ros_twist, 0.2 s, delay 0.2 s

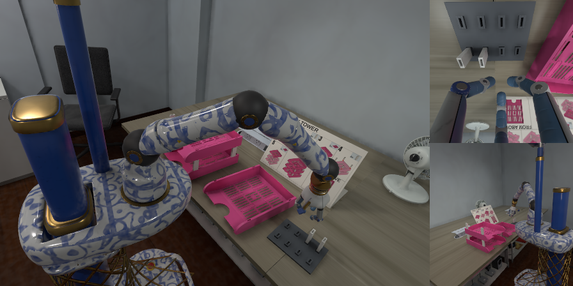R 605 -249 133, 24 9 -97, 22 97 14, 26, tips 0 -21 146, 18 10 146, -18 11 147. Base. Camera -45 -612 822, 41 72 -56, 89 -44 10

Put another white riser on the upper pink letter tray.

twist: {linear: {x: 0.004, y: -0.040, z: -0.047}, angular: {x: 0.01, y: 0.01, z: 0.02}}
gripper: {position: 0.026}
thumb: {thumb_x: 0.000, thumb_y: 0.000, thumb_z: 0.000}
index: {index_x: 0.000, index_y: 0.000, index_z: 0.000}
middle: {middle_x: 0.000, middle_y: 0.000, middle_z: 0.000}
cmd_vel: {linear: {x: 0.000, y: 0.000}, angular: {z: 0.00}}
